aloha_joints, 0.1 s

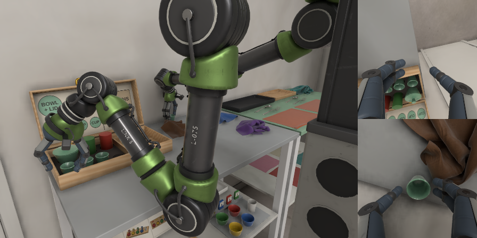R joints -6 60 28 -39 -76 -104, 794 -215 893, 0 0 -100, -43 90 0, 62, tips 0 -40 145, 12 39 147, -12 39 146. L joints 23 -2 142 -31 -95 -140, 407 423 983, 23 12 -96, 25 95 18, 50, tips 0 34 145, 12 -32 147, -12 -33 147. Torso joints 584. Base. Camera -204 505 1290, 75 -58 -32, -62 -79 -1
[0.397, -0.033, 2.472, -0.549, -1.666, -2.444, 0.39, 0.000, 0.034, 0.145, 0.012, -0.032, 0.147, -0.012, -0.033, 0.147, -0.103, 1.042, 0.490, -0.679, -1.319, -1.811, 0.49, 0.000, -0.040, 0.145, 0.012, 0.039, 0.147, -0.012, 0.039, 0.146, 0.584, 0.000, 0.000, 0.000]

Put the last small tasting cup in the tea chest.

[0.397, -0.033, 2.472, -0.549, -1.666, -2.444, 0.39, 0.000, 0.034, 0.145, 0.012, -0.033, 0.147, -0.012, -0.033, 0.147, -0.103, 1.042, 0.490, -0.679, -1.319, -1.811, 0.36, 0.000, -0.028, 0.145, 0.012, 0.027, 0.147, -0.012, 0.027, 0.146, 0.584, 0.000, 0.000, 0.000]
